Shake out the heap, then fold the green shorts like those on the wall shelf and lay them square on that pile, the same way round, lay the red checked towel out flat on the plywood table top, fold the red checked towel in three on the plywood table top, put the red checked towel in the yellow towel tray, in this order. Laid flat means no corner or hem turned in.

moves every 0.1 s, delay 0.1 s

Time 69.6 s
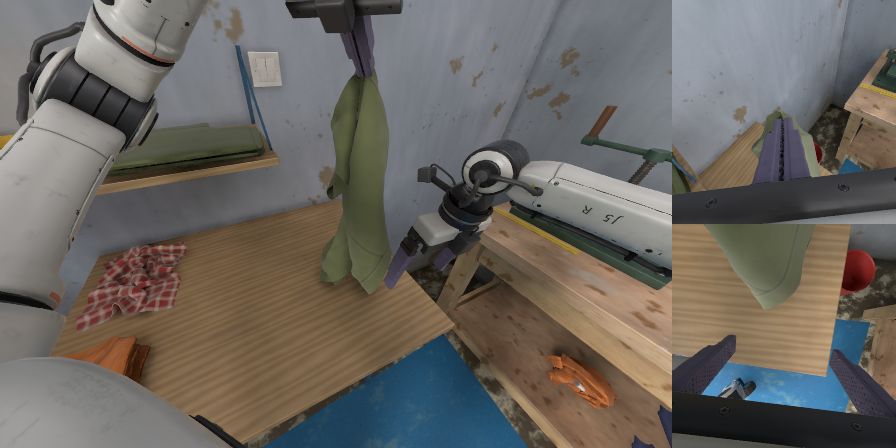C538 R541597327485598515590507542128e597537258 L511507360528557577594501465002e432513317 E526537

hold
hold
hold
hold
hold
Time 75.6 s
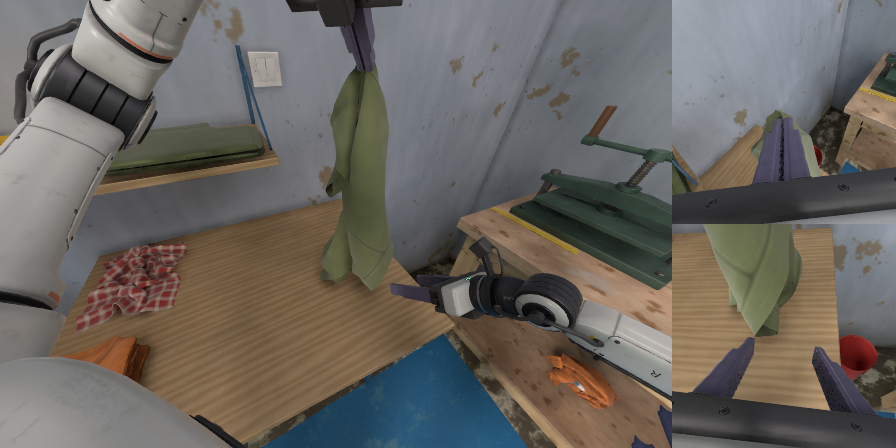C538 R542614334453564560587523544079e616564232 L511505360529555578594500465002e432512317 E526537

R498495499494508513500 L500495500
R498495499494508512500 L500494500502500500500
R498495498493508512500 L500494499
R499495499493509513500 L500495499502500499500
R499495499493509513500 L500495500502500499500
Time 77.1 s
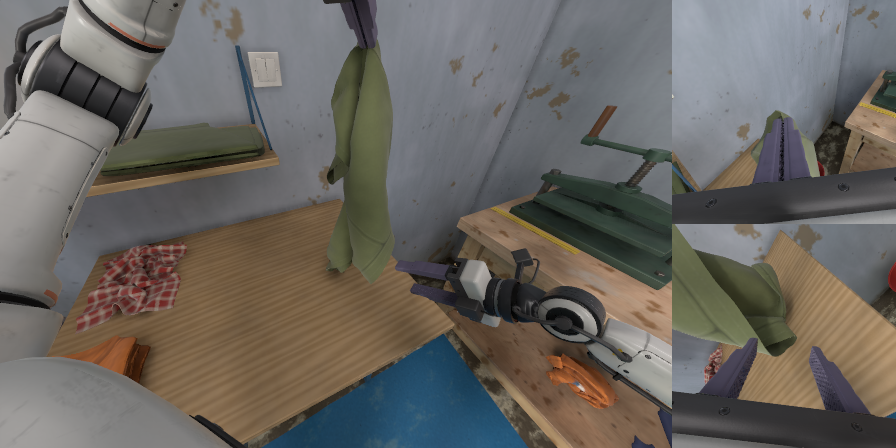C538 R539606333440549563552584484071e617570225 L512497361531547583594500465002e432511316 E526537

R498498501494509513497 L499494500502500499500
R498499501493508513497 L500494499502500499500
R497500501493508512500 L500495500502500500500
R497501501494509512500 L500495500502500500500
R497501502494509513500 L500495500502500499500
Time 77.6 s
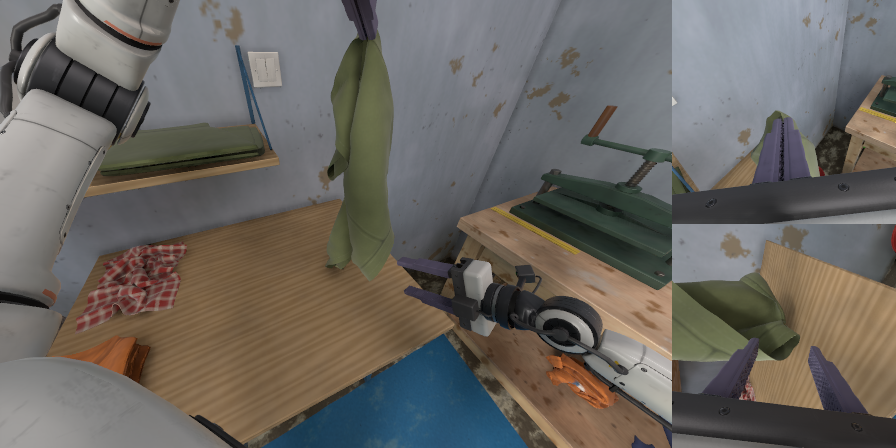C538 R538605333440543567527590466068e617574223 L511494361531545584594500465002e432510316 E526537

R497502502493508513500 L500494500502500499500
R497502502493508513500 L500494500502500499500
R497502501494508513500 L500495500
R498502501494509513500 L500495499502500499500
R498502502493509513500 L501494500
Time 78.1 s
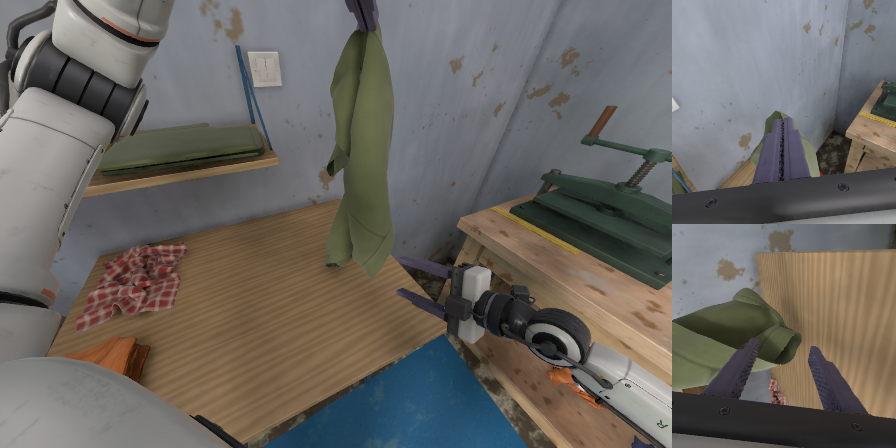C538 R537607334441538572498588452068e615579221 L511492361532542585594500465002e432510316 E526537

R498502502493508512500 L500494500502500499500
R498502502494508512500 L500495500502500499500
R497502502494509513497 L500495500502500499500
R498502502493509513500 L500494500502500500500
R498502502493509513500 L500494499502500500500
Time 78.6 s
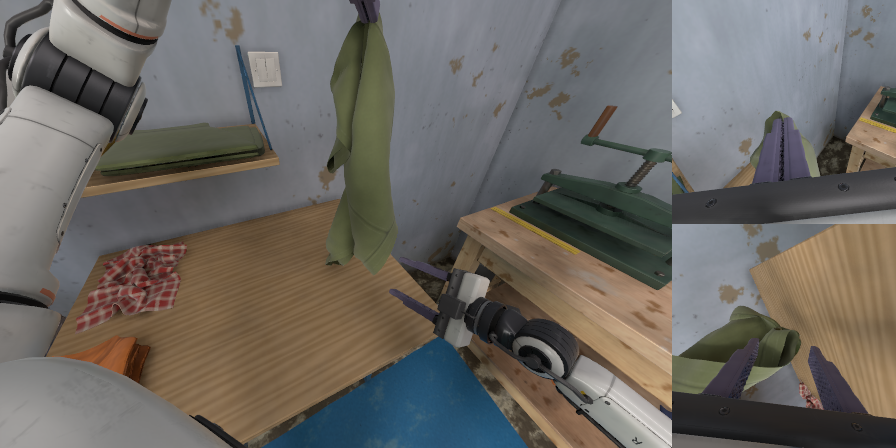C538 R535608335445534576469577444067e610587218 L512489361533539586594500465002e432510316 E526537

R498502501494509512500 L500495499502500499500
R497502501494508512500 L500495500502500499500
R498502502493508513500 L499494500502500499500
R498503502493509513500 L500494500502500499500
R499503501494508511500 L500495500
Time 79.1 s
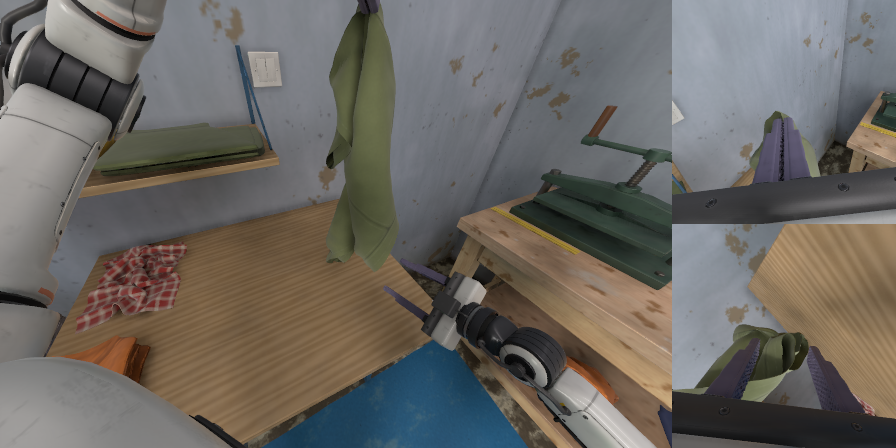C538 R534609336450531580443558442065e602597215 L512487361533536587594500465002e432509315 E526537

R499502501495507509500 L500496500502500500500
R499501501497505507500 L501497499
R499501501498503504500 L500498500
L500498500
L500499500500500499500
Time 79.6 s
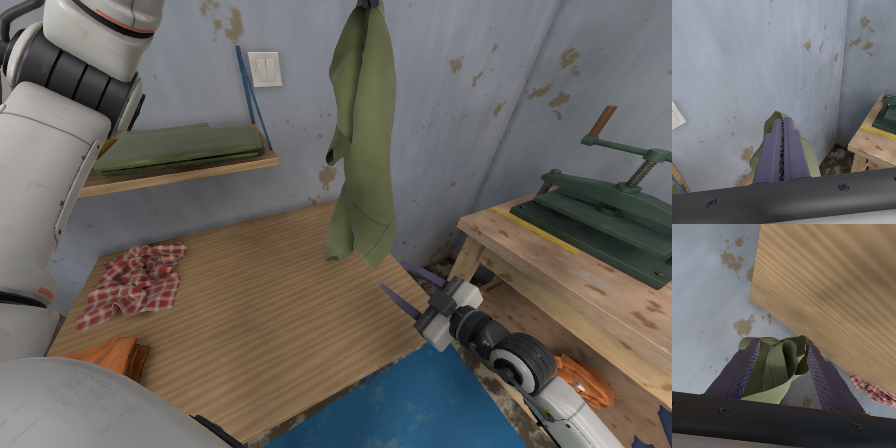C538 R534610337453531583431545444065e595603213 L512485361533535588594500465002e432509315 E526537

hold
hold
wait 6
R497499502
R494498504500500501504
R491498506
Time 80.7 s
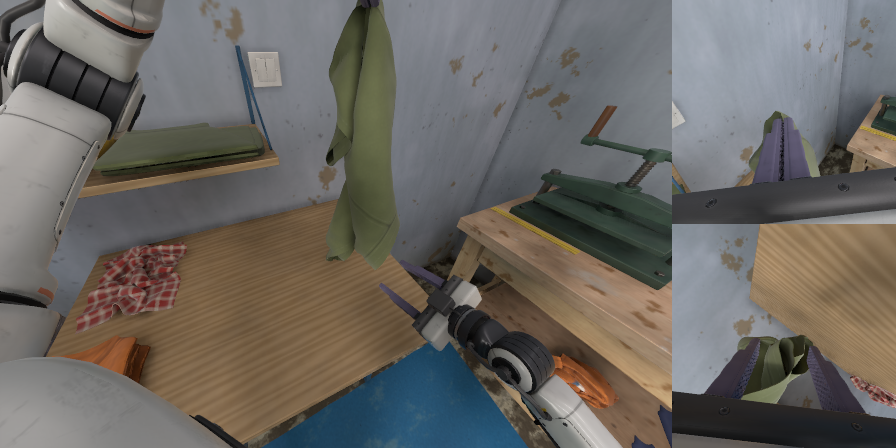C538 R533609337453531583431545444065e595603214 L512485361533535588594500465002e432509315 E526537

R489498507500500500509
R488497509
R487497511500500500511
R488499512
R489501513
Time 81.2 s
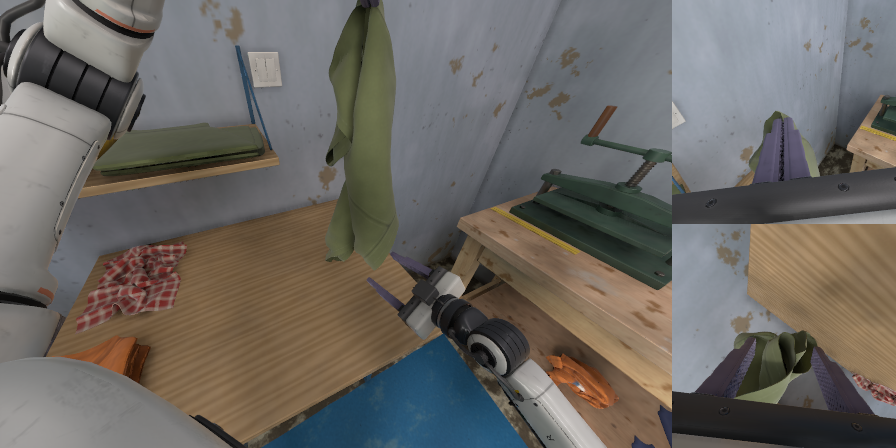C538 R527608342453531583431545444076e589605219 L512485361533535588594500465002e432509315 E526537

R490503513
R491504514
R492504513
R493504511
R495503509
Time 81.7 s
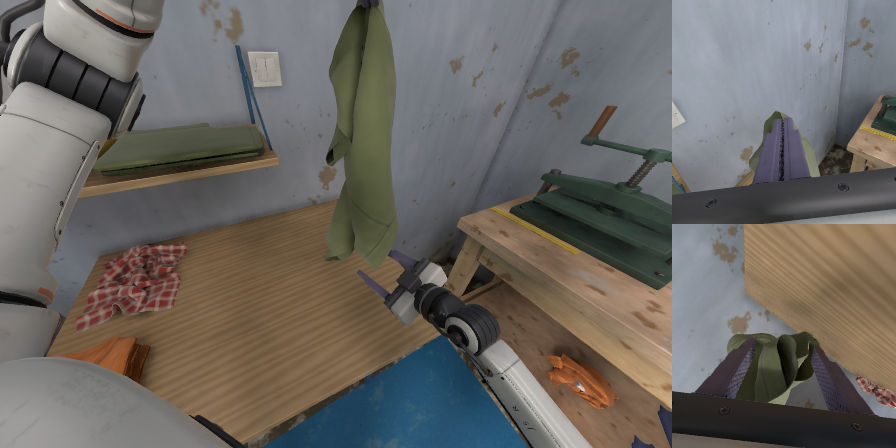C538 R521610349453531583431545444076e584605226 L512485361533535588594500465002e432509315 E526537

R497502507
R498501504
hold
hold
R500500499500500500481
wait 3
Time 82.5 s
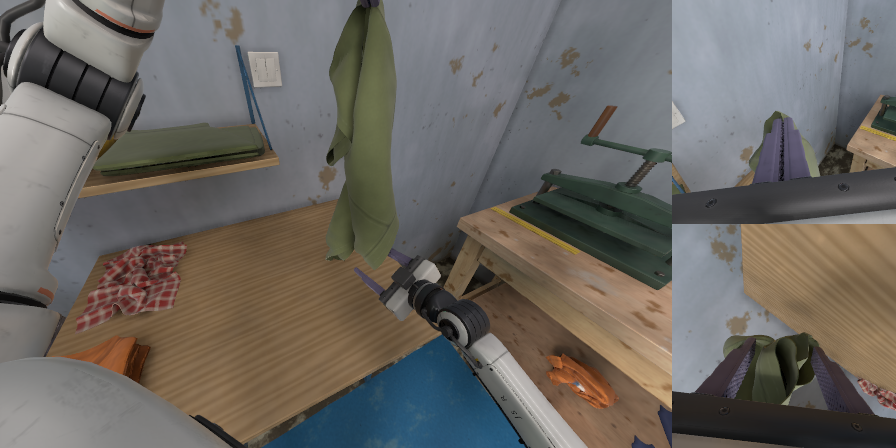C538 R520611352453531583431545444076e582604229 L512485361533535588594500465002e432509315 E526537

hold
hold
R500500500500500500481
hold
hold
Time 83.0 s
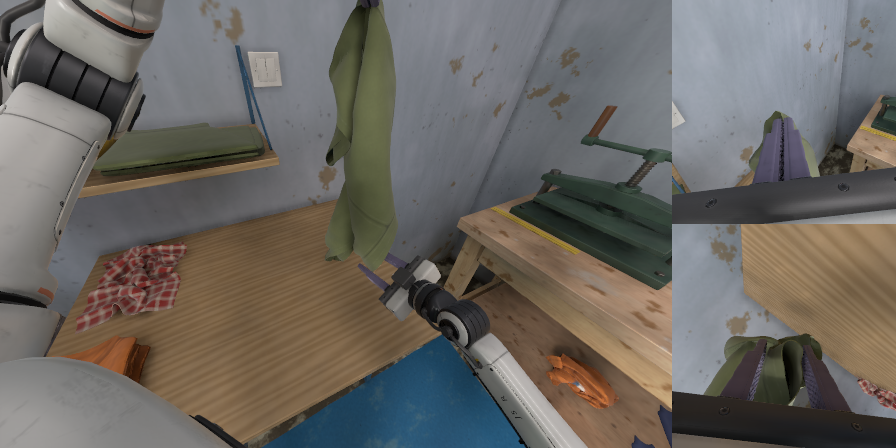C538 R520611352453531583431545444038e582604229 L512485361533535588594500465002e432509315 E526537

hold
R500499500501500500490
R500500500501500500490
R500500500500500500490
R500500500
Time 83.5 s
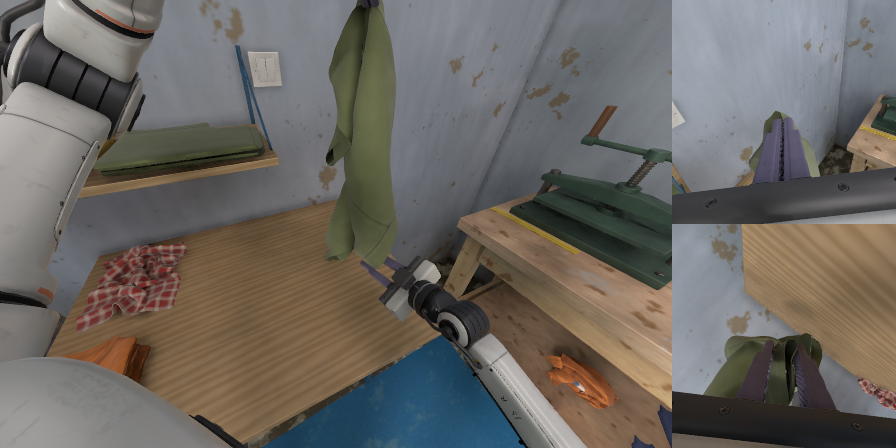C538 R520611352453530583431545444028e582604228 L512485361533535588594500465002e432509315 E526537

hold
hold
hold
hold
R500500499500500500491
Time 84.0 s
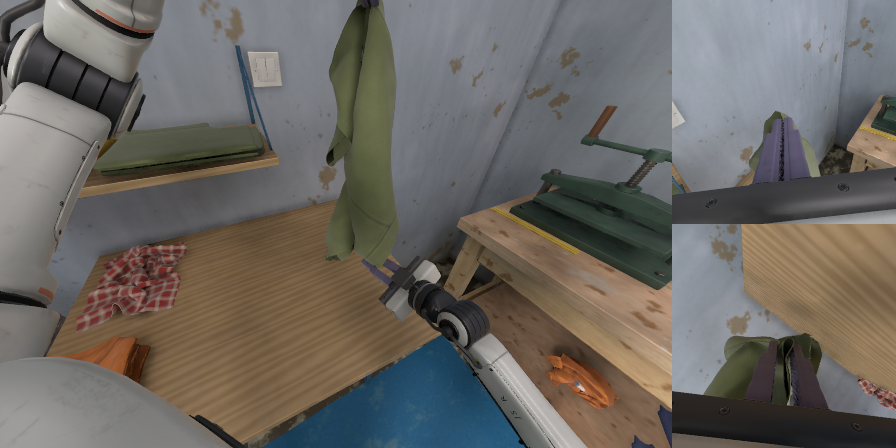C538 R520611352453530583431545444018e582604228 L512485361533535588594500465002e432509315 E526537

R500500499500500500491
R500500500500500500495
hold
R500499500
hold
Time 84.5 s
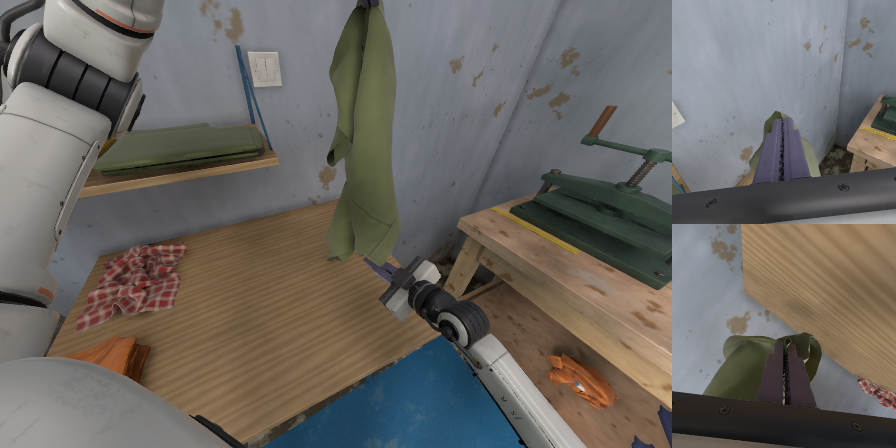C538 R520611352453530583431545444003e582604228 L512485361533535588594500465002e432509315 E526537

hold
hold
hold
hold
hold
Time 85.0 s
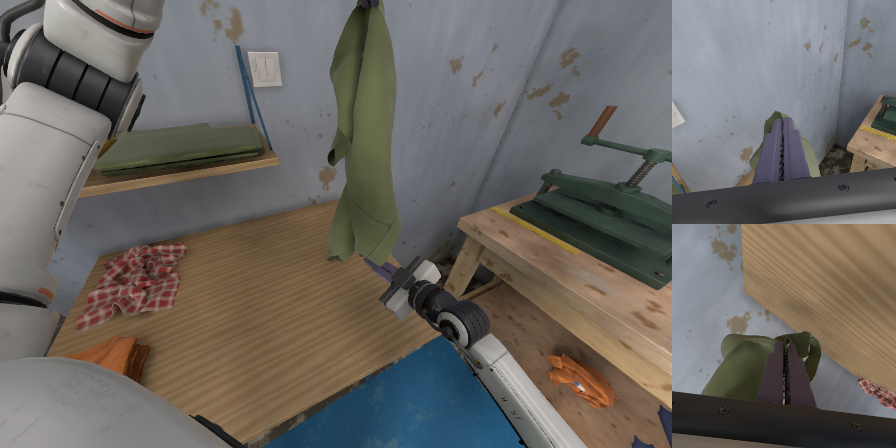C538 R520611352453530583431545444003e582604228 L512485361533535588594500465002e432509315 E526537

hold
hold
hold
hold
hold
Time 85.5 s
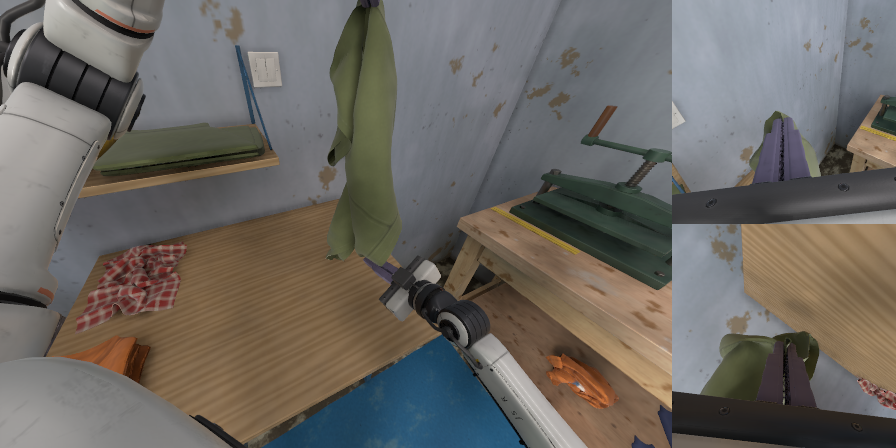C538 R520611352453530583431545444003e582604228 L512485361533535588594500465002e432509315 E526537

hold
R500500500
hold
hold
hold
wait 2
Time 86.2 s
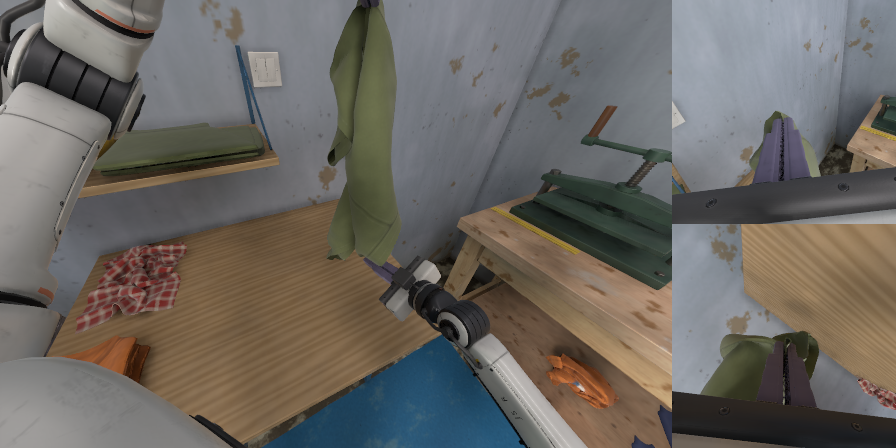C538 R520611352453530583431545444003e582604228 L512485361533535588594500465002e432509315 E526537

hold
hold
hold
hold
hold
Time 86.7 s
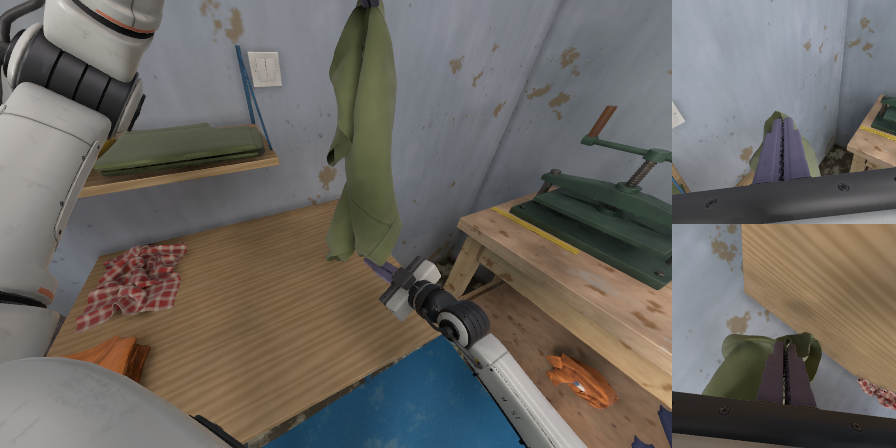C538 R520611352453530583431545444003e582604228 L512485361533535588594500465002e432509315 E526537

hold
hold
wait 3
R503494501499500500500e505496503 L497503497500500500500
R506488502498501501500e506494505 L493508494499501501500
R508482503497502502500 L490513492497501502500
